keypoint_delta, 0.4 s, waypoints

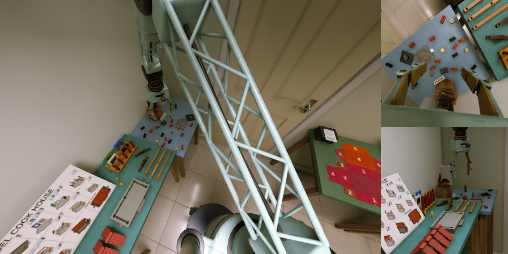R -199 741 633, 0 100 0, -89 0 -46, 119. Camera 944, 0 82 57, 100 0 0

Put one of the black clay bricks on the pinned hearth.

R488561480444501443552500554
